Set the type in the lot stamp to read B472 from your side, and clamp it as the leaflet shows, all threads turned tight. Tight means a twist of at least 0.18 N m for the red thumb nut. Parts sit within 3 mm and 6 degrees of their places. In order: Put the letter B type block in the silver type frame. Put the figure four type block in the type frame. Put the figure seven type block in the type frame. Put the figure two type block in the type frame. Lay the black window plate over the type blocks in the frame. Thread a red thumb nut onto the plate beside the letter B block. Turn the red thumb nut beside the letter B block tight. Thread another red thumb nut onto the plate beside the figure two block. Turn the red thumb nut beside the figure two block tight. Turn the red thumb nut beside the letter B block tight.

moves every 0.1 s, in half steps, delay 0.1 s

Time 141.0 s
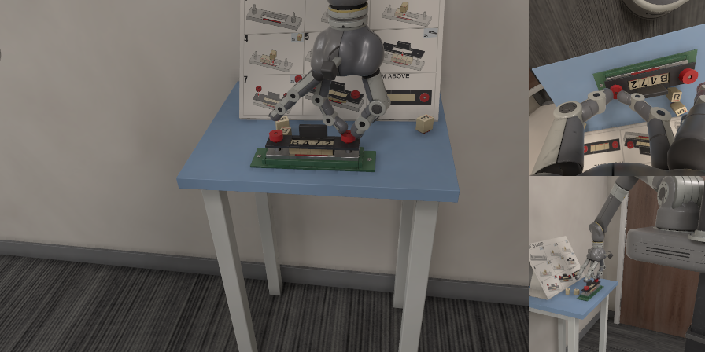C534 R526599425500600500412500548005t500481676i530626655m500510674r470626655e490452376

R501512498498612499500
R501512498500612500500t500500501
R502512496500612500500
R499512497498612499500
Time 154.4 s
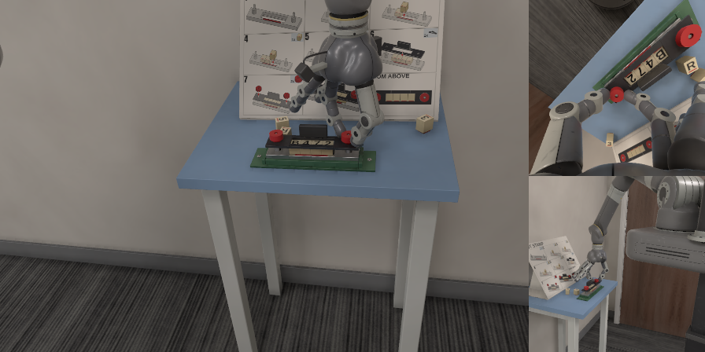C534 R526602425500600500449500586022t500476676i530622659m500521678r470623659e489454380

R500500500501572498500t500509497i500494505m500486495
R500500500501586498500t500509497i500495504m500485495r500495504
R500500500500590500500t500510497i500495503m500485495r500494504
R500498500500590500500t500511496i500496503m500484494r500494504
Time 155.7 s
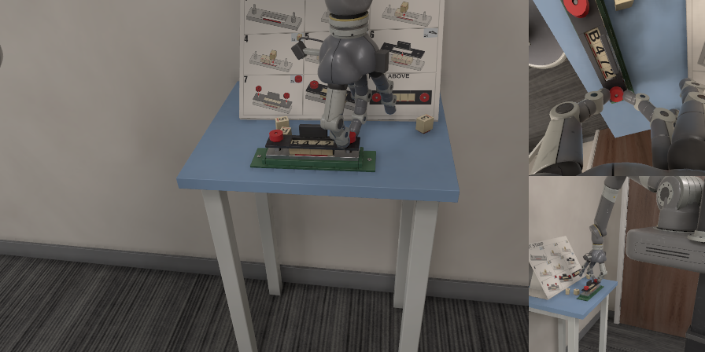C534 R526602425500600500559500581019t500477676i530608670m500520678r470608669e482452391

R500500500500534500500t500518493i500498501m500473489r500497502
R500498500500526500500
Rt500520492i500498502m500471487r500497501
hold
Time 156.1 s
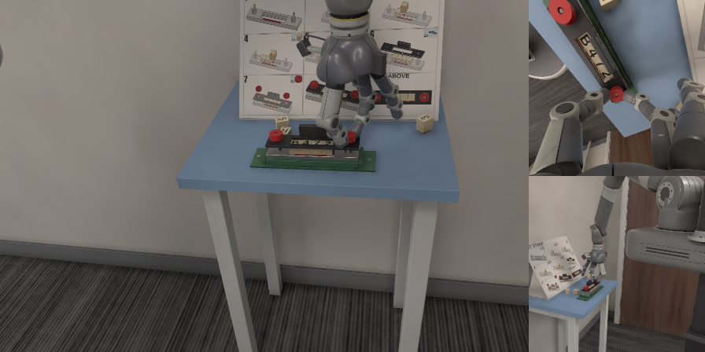C534 R527602425500600500571500571019t500477676i530606671m500520678r470606671e481452392

Rt500521491i500497502m500469485r500498501
Rt500516494i500498501m500476490
R497500501t500505498i500500499m500491497r500500501
R497500501500496500500t500499500i500502499m500501500r500501500
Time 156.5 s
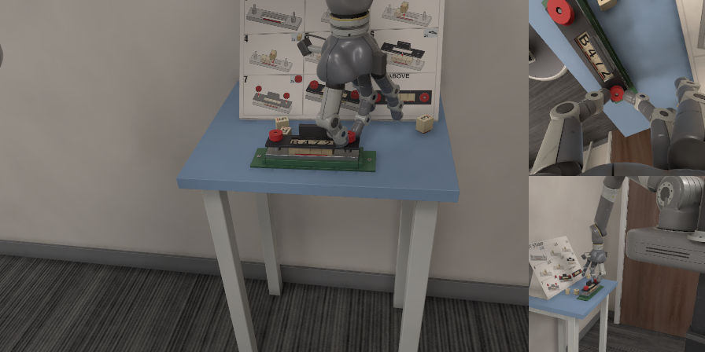C534 R527602425500600500572500569019t500478675i530603673m500520678r470603672e481452392

R496498503500468500500t500497500m500502500
R496496503500440500500t500496500m500503500
R497500501500428500500t500496500m500503500
R500504500500432500500
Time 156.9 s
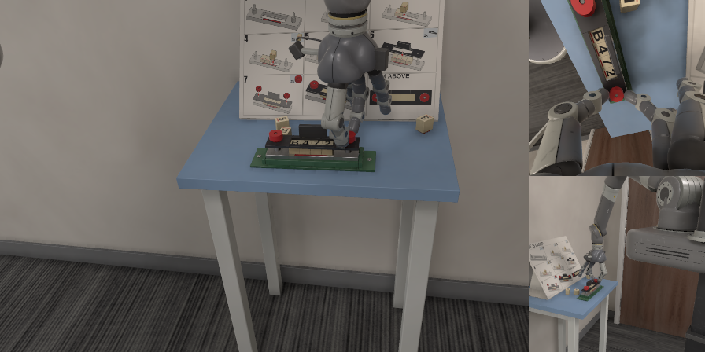C534 R526602425500600500547500588026t500474676i530605672m500523678r470604672e482451390

R500504500500458500500t500499500i500502498r500503498
Ri500511493m500501500r500511492
Ri500515490m500501500r500515490
Ri500514489r500515489
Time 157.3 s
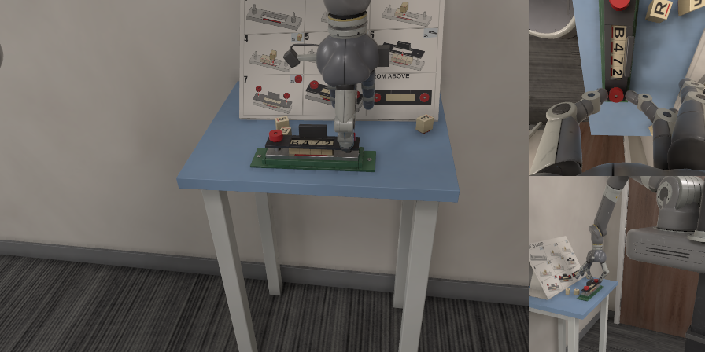C534 R526602425500600500523500597030t500472676i530612668m500525678r470609668e484452387

Rt500504500i500510491m500495500r500512491
R501500498t500505500r500507494
R501498498m500494500
Rt500499500m500494500
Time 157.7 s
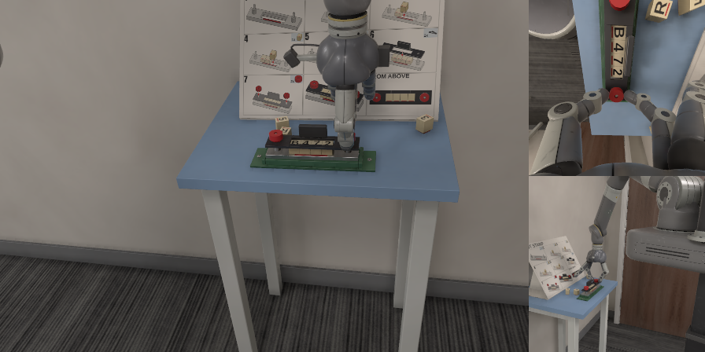C534 R526602425500600500524500597025t500474676i530619662m500522678r470624658e484452387

Rt500505499i500505496m500491497r500501499
R500498500500502500500t500515494i500502498m500476489r500499501
R501498498500508500500t500526489i500497502m500464481r500496504
R501500498500526500500t500527488i500493505m500462479r500492506
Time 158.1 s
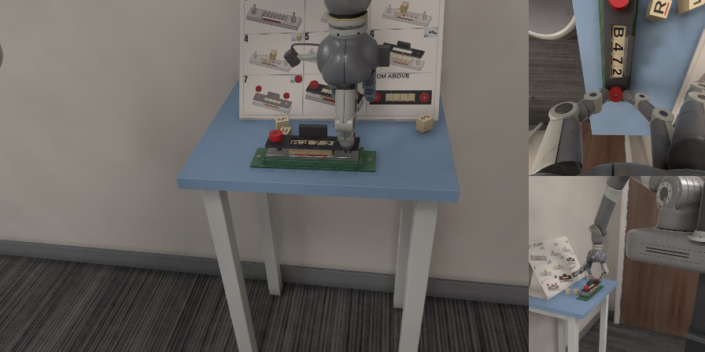C534 R526602425500600500525500597020t500476676i530620662m500519678r470621661e484452387

R500500500500544500500t500528488i500493505m500461479r500491507
R500498500500546500500t500527488i500497502r500492506
R500498500500536500500i500499500r500492505
R500498500500522500500r500495503
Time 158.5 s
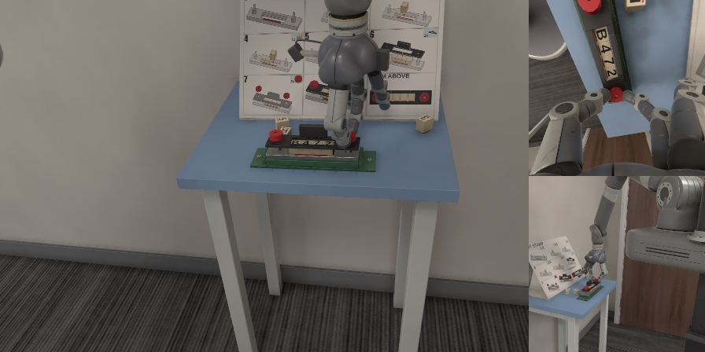C534 R526602425500600500552500586019t500477675i530607671m500519678r470611668e483452389

Rr500496503
Ri500504497r500494503
Ri500505497r500495503
Rr500501499
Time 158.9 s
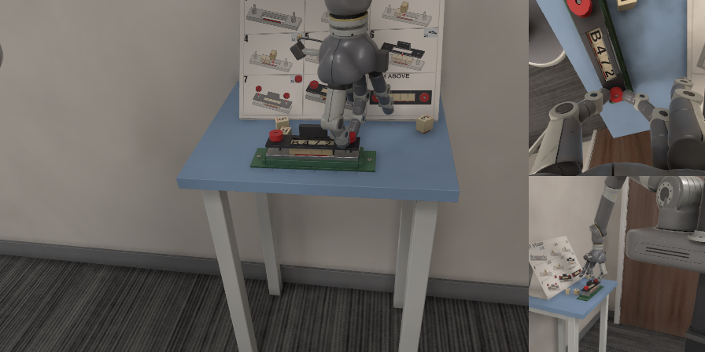C534 R526602425500600500557500582019t500477675i530602674m500519678r470604673e482452390

hold
hold
hold
hold
R500498500500520500500
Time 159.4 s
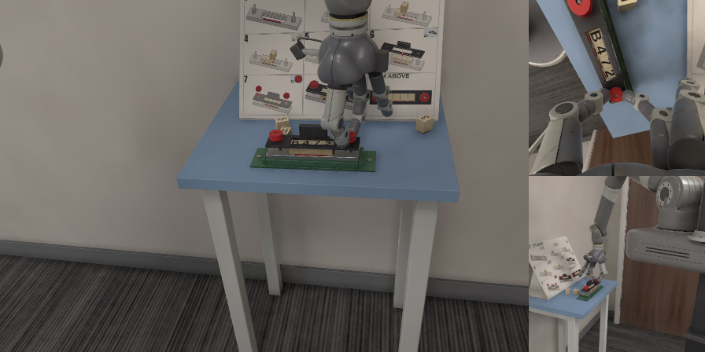C534 R526602425500600500556500583019t500477675i530608671m500519678r470603673e482452390

R500498500500536500500
R501498498500526500500
R501498498500510500500
hold
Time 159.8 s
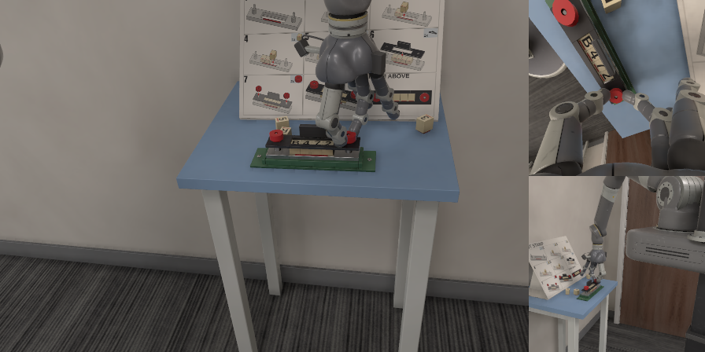C534 R526602425500600500569500573019t500477675i530608670m500519678r470603673e481452391

hold
Rt500514495m500479491r500502499
R501498498500496500500t500501500m500499500r500501500
R499496497500470500500t500498500m500501500
